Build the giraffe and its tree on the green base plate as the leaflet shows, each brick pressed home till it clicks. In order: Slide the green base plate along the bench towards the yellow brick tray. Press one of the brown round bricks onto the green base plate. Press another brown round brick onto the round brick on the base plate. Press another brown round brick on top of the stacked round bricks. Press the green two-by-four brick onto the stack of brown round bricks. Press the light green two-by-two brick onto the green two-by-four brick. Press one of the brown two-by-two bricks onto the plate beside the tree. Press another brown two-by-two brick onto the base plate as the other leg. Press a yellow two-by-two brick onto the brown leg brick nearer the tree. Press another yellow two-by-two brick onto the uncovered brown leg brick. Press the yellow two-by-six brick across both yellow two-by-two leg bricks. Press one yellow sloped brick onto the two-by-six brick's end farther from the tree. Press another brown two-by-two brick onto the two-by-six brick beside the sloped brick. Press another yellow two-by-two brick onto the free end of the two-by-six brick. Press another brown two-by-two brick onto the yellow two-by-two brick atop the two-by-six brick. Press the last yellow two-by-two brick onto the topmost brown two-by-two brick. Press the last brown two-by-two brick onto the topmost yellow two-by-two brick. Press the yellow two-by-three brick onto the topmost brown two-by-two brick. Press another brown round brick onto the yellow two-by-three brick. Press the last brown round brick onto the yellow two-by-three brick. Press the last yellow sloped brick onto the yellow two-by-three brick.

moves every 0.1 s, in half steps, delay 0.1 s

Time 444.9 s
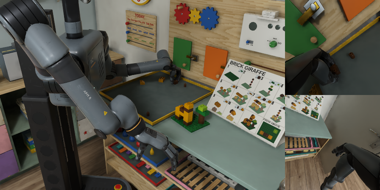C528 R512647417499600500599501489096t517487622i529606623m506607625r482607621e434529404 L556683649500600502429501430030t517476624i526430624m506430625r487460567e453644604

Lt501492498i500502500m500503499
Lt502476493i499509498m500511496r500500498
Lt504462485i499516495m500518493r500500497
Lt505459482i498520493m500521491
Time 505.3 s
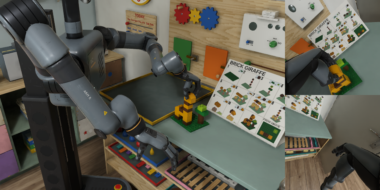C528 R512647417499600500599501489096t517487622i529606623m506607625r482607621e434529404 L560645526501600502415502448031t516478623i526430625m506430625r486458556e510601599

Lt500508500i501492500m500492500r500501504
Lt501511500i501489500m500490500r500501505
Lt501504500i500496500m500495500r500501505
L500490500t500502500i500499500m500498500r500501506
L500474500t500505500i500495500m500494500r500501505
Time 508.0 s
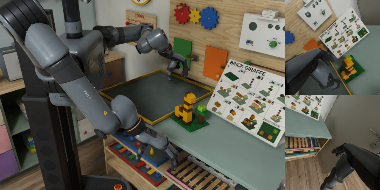C528 R512647417499600500599501489096t517487622i529606623m506607625r482607621e434529404 L543623531499600500415500448062t517492623i527414625m506414625r487460566e506590607

done
